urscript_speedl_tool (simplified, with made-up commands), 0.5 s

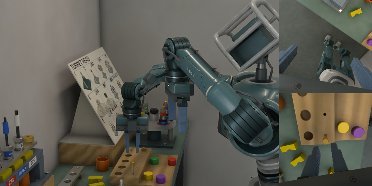R -30 559 1513, -1 100 0, 100 1 1, 23. L 102 377 1233, 0 100 0, -16 0 99, 110. Base. Camera 1670, 0 23 97, 100 1 0

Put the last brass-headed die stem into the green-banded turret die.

right: speedl(in_tool([-0.003, 0.000, 0.017, 0.00, 0.00, 0.00]), a=5)
right: rq_move(202)
left: speedl(in_tool([0.000, 0.000, 0.000, 0.00, 0.00, 0.00]), a=5)
left: rq_move(0)
set_base([0.000, 0.000, 0.000])
